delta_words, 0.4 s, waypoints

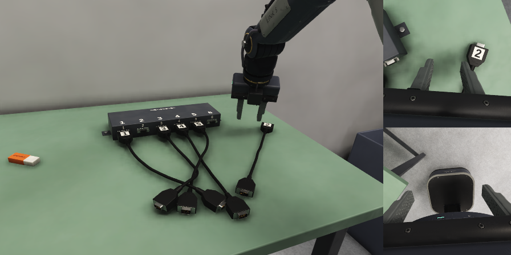R 615 123 427, 0 100 0, 92 0 -40, 110. L 171 294 696, 6 93 36, 99 0 -15, 43. Camera 346, 2 44 90, 100 -5 0

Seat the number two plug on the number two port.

R right 0 tipaway 0 L right 57 down 3 away 13 cw 13 open 2
